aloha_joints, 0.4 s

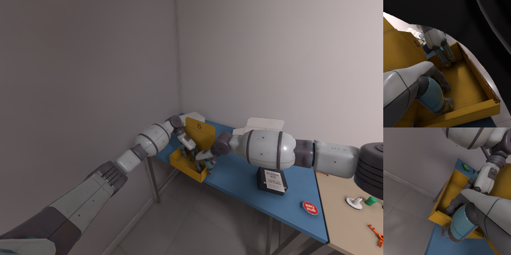R joints 94 25 -104 94 78 -47 7, 648 77 919, -6 -17 -98, 40 90 -18, 30, tips 22 36 152, 30 86 155, 6 88 154. L joints 61 28 -38 65 83 -92 -81, 750 208 903, -1 1 -100, 20 98 0, 22, tips 22 -38 153, 30 -81 154, 6 -82 154. Torso joints 547. Base. Head 15 33. Camera 141 23 1547, 81 22 -54, 26 -97 0
[1.064, 0.497, -0.671, 1.128, 1.443, -1.610, -1.418, 0.19, 0.022, -0.038, 0.153, 0.030, -0.081, 0.154, 0.006, -0.082, 0.154, 1.640, 0.443, -1.815, 1.642, 1.353, -0.815, 0.115, 0.25, 0.022, 0.036, 0.152, 0.030, 0.086, 0.155, 0.006, 0.088, 0.154, 0.547, 0.000, 0.000, 0.000, 0.260, 0.575]

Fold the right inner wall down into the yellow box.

[1.064, 0.495, -0.675, 1.119, 1.435, -1.604, -1.427, 0.22, 0.021, -0.035, 0.153, 0.030, -0.081, 0.155, 0.006, -0.082, 0.154, 1.627, 0.443, -1.814, 1.624, 1.365, -0.807, 0.083, 0.22, 0.022, 0.036, 0.152, 0.029, 0.078, 0.153, 0.006, 0.087, 0.154, 0.546, 0.000, 0.000, 0.000, 0.261, 0.575]
